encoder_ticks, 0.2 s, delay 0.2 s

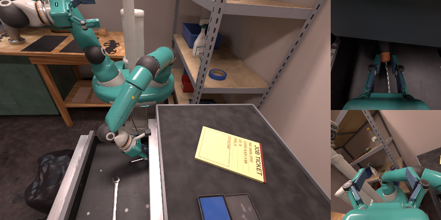R joints 4 0 112 68 100 96, 317 -80 536, -24 97 6, 84 24 -48, 96. L joints -23 79 64 -53 82 148, 543 96 23, -5 67 -74, 100 8 0, 26. Torso joints 528. Camera 945 83 638, -75 12 -65, 9 99 7
2092,2050,3328,2821,3186,3144,96,1787,2944,2773,1445,2986,3735,26,528

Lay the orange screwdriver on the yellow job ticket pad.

2091,2050,3328,2821,3186,3143,96,1765,2919,2798,1443,2964,3684,0,528
